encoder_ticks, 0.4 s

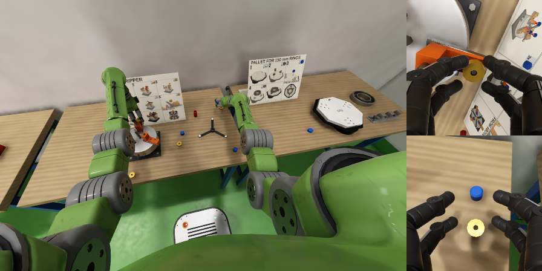R joints 14 24 47 12 42 -45 62, 797 -290 71, 76 14 -63, 17 -98 0, 45, tips 18 -31 146, 18 31 146, -18 31 146, -18 -30 146. L joints 5 50 17 39 50 -134 -117, 685 245 140, 1 -1 -100, 95 30 0, 16, tips 19 18 146, 18 -14 146, -18 -23 147, -18 18 146. Torso joints 745. Base. Camera 105 -15 730, 54 -11 -83, -21 -98 0
2203,2321,2582,2184,2522,1539,2752,45,18,-31,146,18,31,146,-18,31,146,-18,-30,146,2101,2621,2243,2489,2618,523,712,16,19,18,146,18,-14,146,-18,-23,147,-18,18,146,745,0,0,2048

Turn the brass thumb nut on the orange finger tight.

2203,2321,2582,2184,2522,1539,2752,45,18,-31,146,18,31,146,-18,31,146,-18,-31,146,2100,2592,2336,2398,2586,567,1277,21,18,18,146,18,-20,147,-18,-18,146,-18,17,146,745,0,0,2048
